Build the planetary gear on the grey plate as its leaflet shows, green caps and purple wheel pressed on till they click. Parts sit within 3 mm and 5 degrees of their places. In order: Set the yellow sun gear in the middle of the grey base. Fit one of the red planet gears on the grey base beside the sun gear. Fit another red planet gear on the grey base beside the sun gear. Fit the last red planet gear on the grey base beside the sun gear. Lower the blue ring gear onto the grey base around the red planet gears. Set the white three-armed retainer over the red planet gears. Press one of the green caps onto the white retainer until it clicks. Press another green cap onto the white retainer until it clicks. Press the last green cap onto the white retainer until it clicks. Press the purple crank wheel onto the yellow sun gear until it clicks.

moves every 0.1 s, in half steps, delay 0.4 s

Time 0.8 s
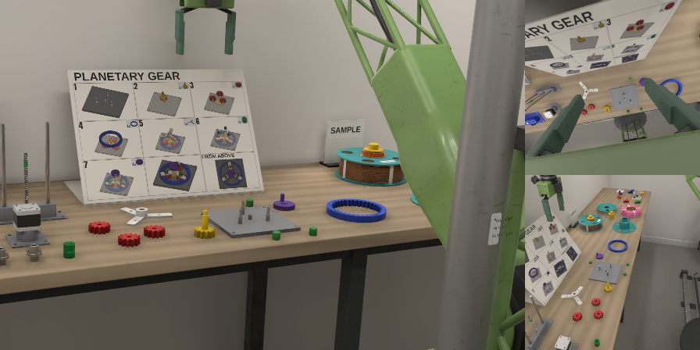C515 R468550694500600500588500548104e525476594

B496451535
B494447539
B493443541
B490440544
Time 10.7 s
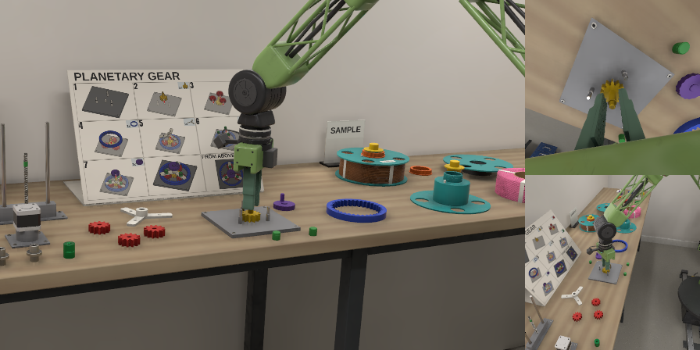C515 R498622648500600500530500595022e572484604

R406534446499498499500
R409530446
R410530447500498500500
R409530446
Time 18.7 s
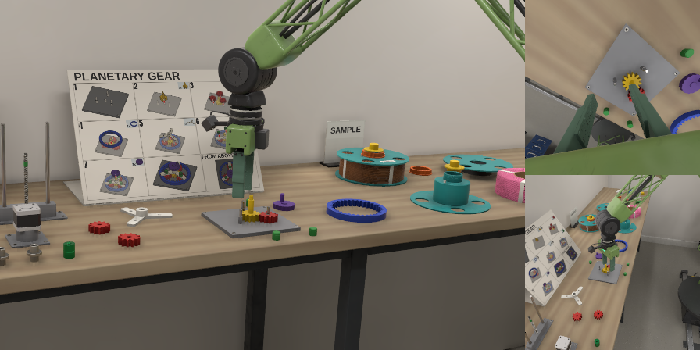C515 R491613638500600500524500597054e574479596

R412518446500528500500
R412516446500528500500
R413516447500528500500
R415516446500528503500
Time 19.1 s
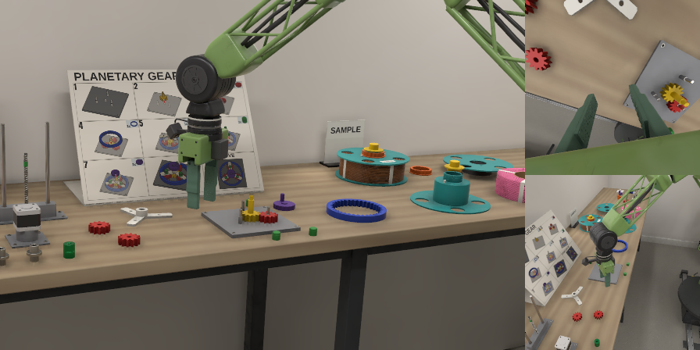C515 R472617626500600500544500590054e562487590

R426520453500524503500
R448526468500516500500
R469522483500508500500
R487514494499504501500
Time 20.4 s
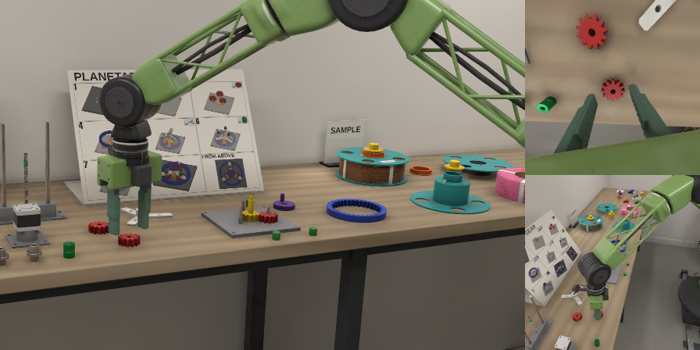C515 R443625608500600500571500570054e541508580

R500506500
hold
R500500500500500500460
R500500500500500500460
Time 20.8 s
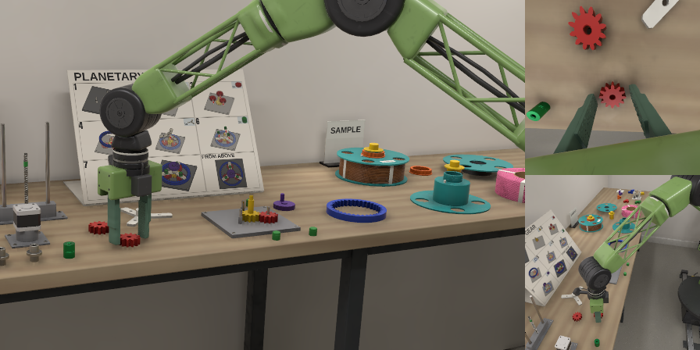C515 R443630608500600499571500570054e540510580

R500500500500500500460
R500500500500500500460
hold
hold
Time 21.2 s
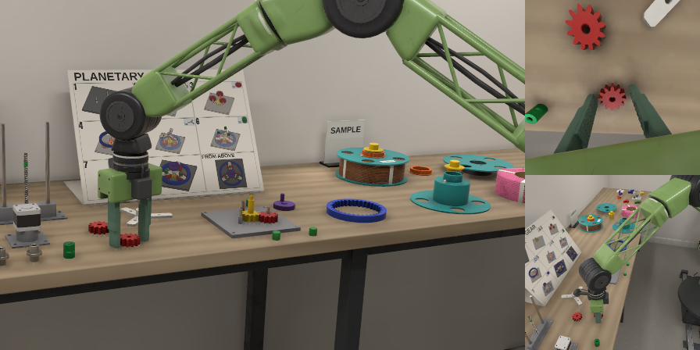C515 R443631608500600499571500570051e539510580

hold
hold
R512478511500502500500
R526460525500504500500
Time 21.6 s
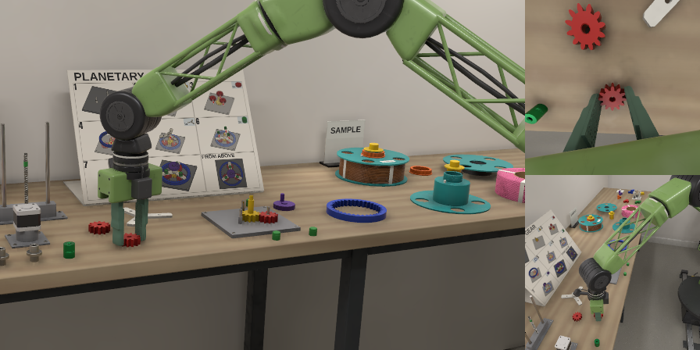C515 R443631608500600500571500570039e539510580

R551460548500508500500
R571480568500512500500
R581484577500514500500
R581486577501514499500
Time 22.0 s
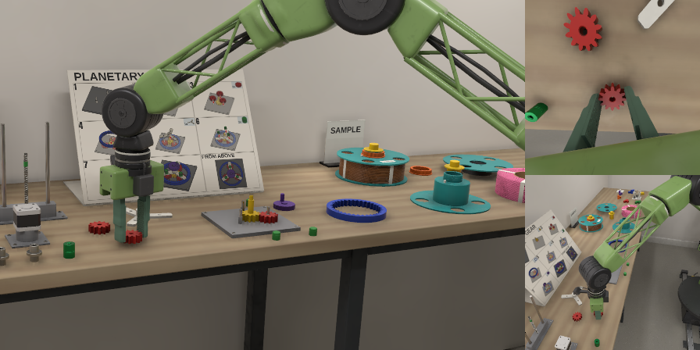C515 R444628609500600500572500570039e540509581

R580488576501514499500
R581486574500514500500
R583484576500514500500
R581486577500514497500
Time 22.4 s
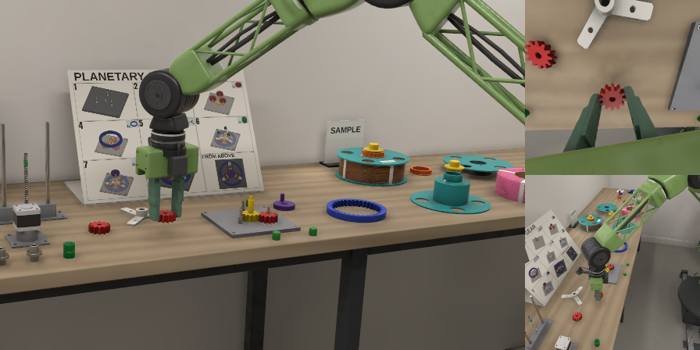C515 R460623624499600500578501563039e550499588

R580486576500514497500
R577488573500512500500
R562498557500510500500
R542512540500506500500
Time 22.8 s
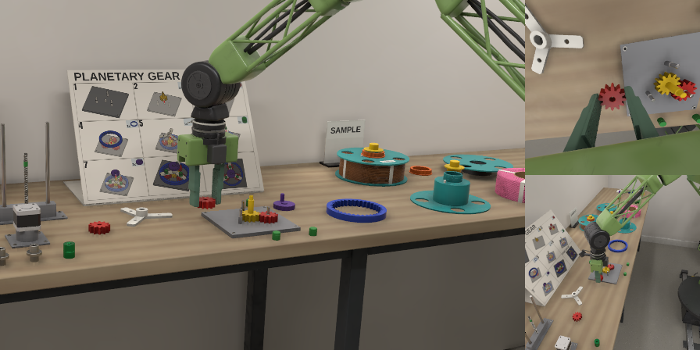C515 R477620641499600500584501554039e561491597

R520514520501504499500
hold
hold
hold
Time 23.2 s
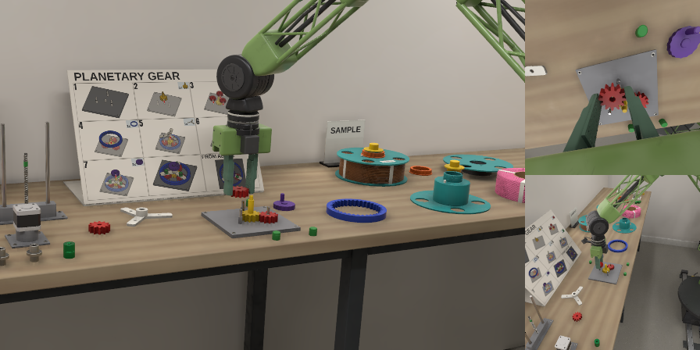C515 R492619655500600499588501547039e571486606

R500500500
R500502500
R500506500500502500500
R500510500
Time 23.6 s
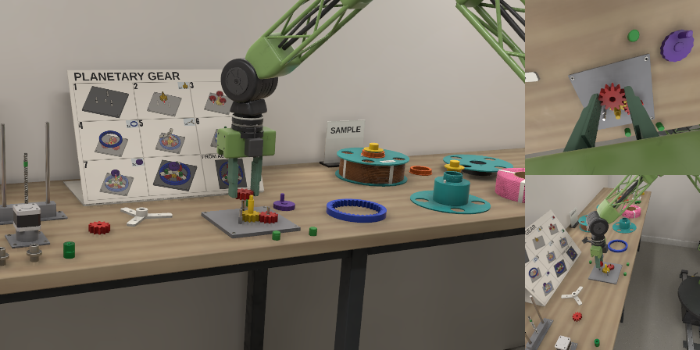C515 R494620656500600500589500546039e572486607

R500512500
R500516500
R500520500
R500522500
R500522500
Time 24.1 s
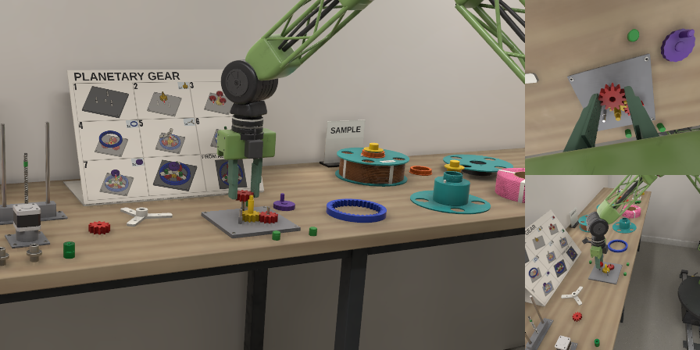C515 R494621656500600500589500545039e571487608

R500520500
R500520500
R500514500
R500508500
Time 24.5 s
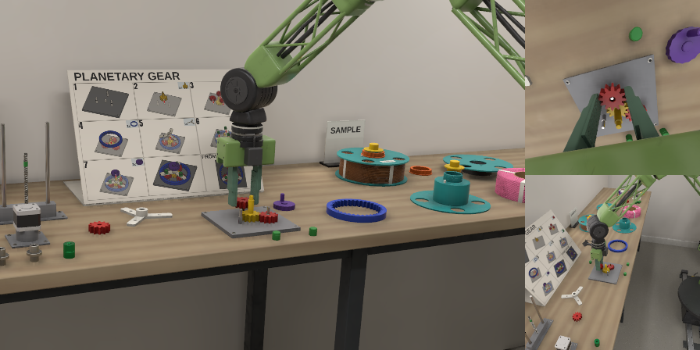C515 R494625656500600500589500545039e570489609

hold
hold
R500502500500502500510
hold
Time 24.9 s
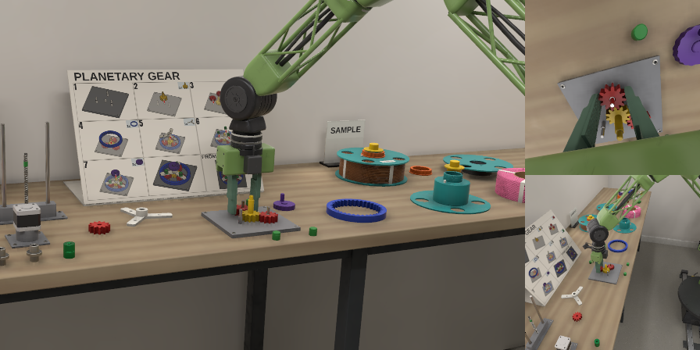C515 R494629656500600500589500545039e568491609

R500502500500500500500
hold
R500486500
R500462500
R491442495500502500505
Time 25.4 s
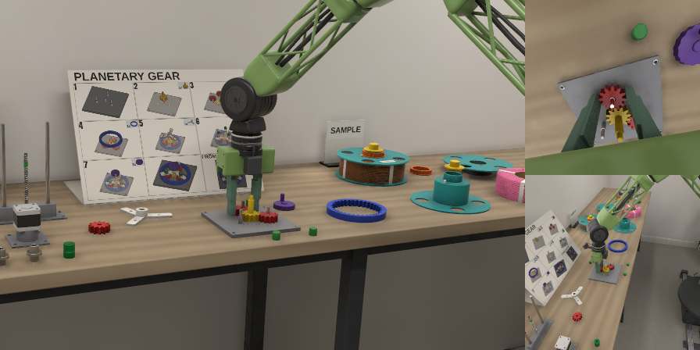C515 R494629656500600500590500544047e568491610

R474432487500506500500
R449448476500510500500
R427480465500516500500
R412506457500520500500
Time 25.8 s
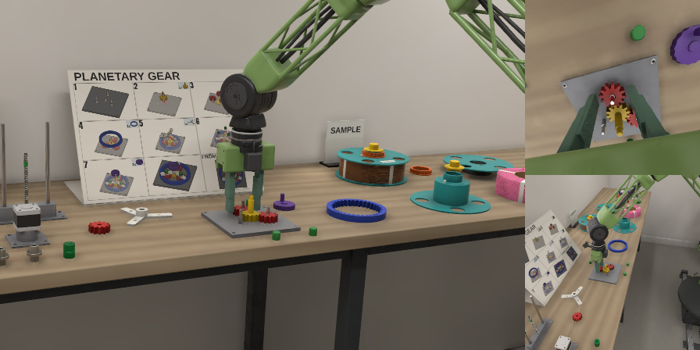C515 R494626656500600500589500545049e570489609

R408512453500520500500
R409510454500518500500
R410512457500518500500
R408512456499520501500
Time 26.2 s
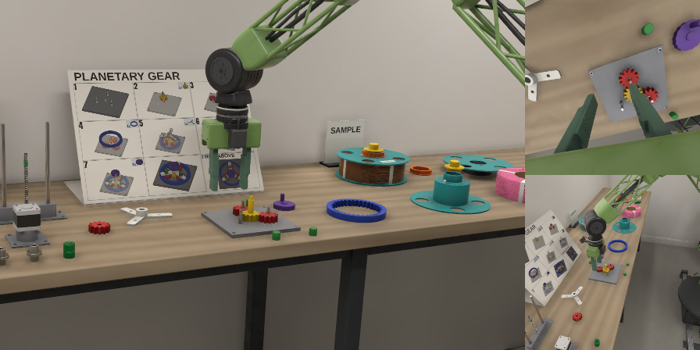C515 R484615652500600500593500538054e567488604

R409510454500520503500
R411512456501520501500
R411510456500520500500
R410512457499520501500
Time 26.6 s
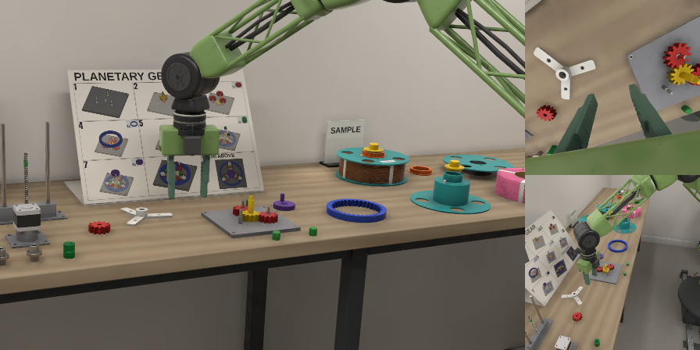C515 R464618642501600500597499524054e555499598

R411512456500518503500
R424516462501516501500
R446524474500512500500
R469522486
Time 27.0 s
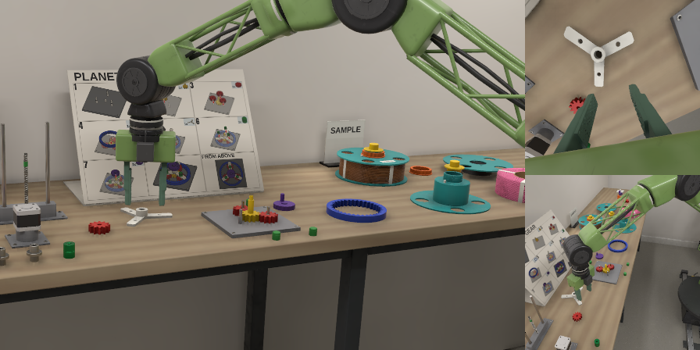C515 R444620632501600500600499508054e543512593

R488510495
R497504497
hold
R500500500500502500500
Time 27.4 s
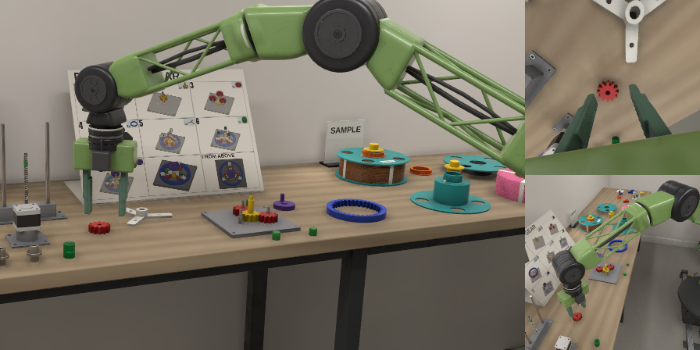C515 R428624624500600500600500496054e532527589

hold
hold
R500512500
R501524501
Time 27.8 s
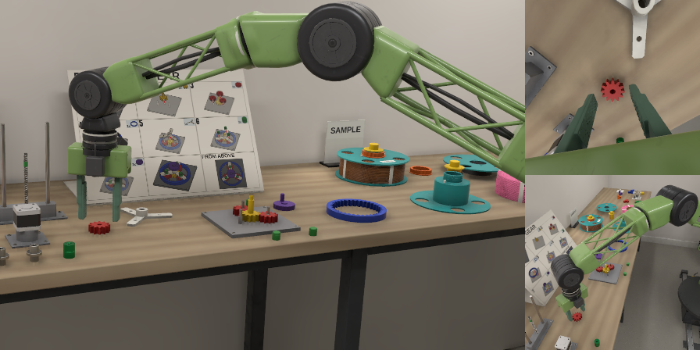C515 R426625623500600500600500496054e531529588

R501528501
R500522500
R500514500
hold
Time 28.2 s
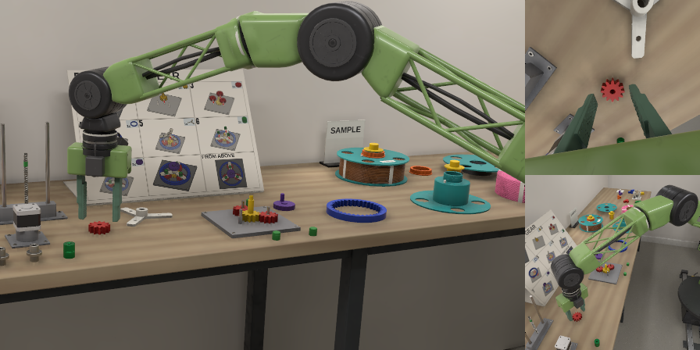C515 R426626623500600500600500495054e531529588

hold
R500500500500500500460
R500502500500500500460
R500500500500500500460
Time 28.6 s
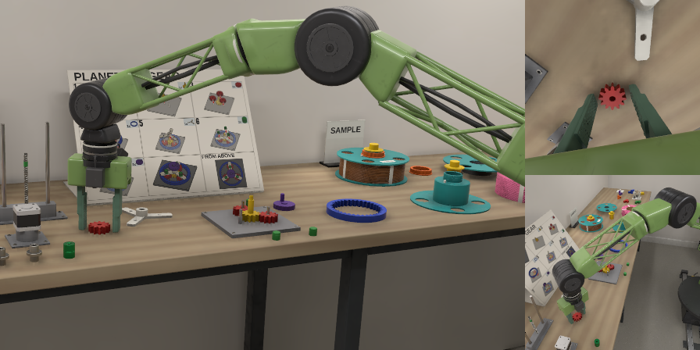C515 R426631623500600500600500495054e530531589

R500500500500500500460
R500500500500500500490
R500500500500500500490
R500500500500500500490
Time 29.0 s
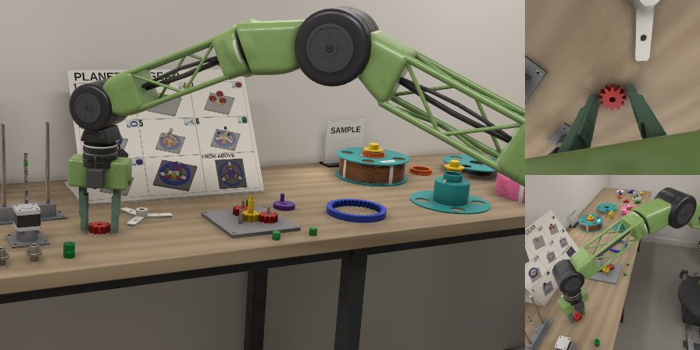C515 R426631623500600500600500495042e530531589

hold
hold
hold
hold
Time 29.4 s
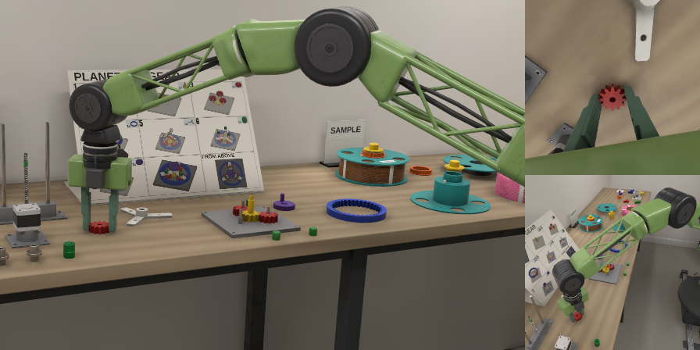C515 R426631623500600500600500495039e530531589

R516478503500504500500
R535460509500508500500
R566458519500514500500
R591480524500520500500
R607484528500524500500
R607484528500524500500
R605486529499524499500
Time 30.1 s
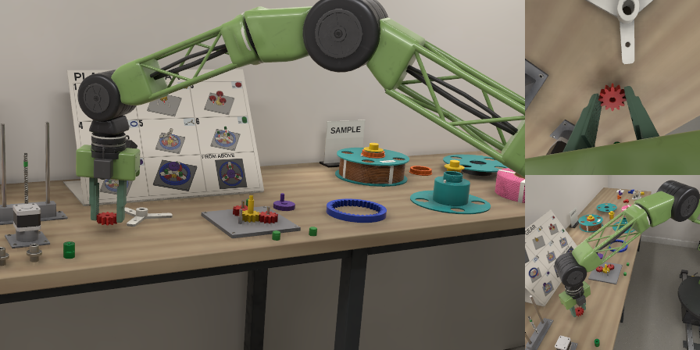C515 R431625625500600500600500491039e533525589

R607484528499522499500
R607484528500522497500
R605486529501524499500
R605486529500524500500
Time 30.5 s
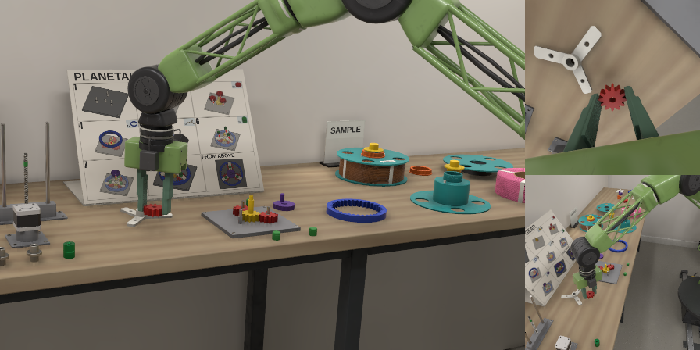C515 R454622631499600500596501473039e547505592

R601486528499522499500
R579498522500518497500
R555512514501512499500
R527512505500506500500
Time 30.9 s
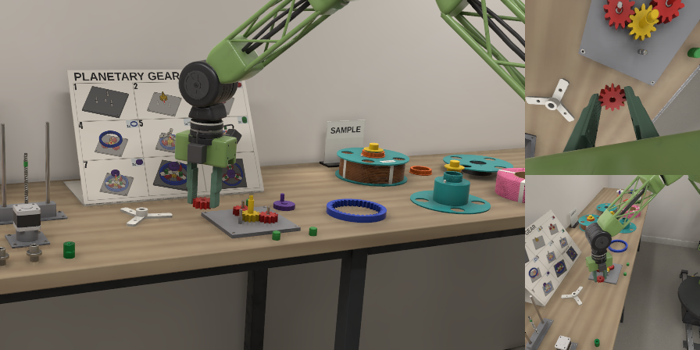C515 R477619637499600500590501457039e561490595

R509504502
hold
hold
hold
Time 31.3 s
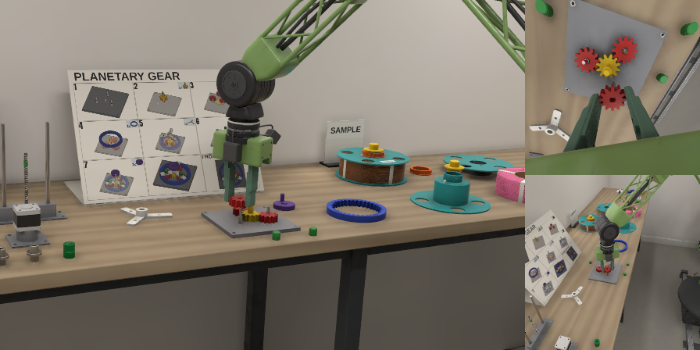C515 R493620641500600500584501446039e571482598

R497504500
R497508500500502500500
R500512500
R501514499
R500518500
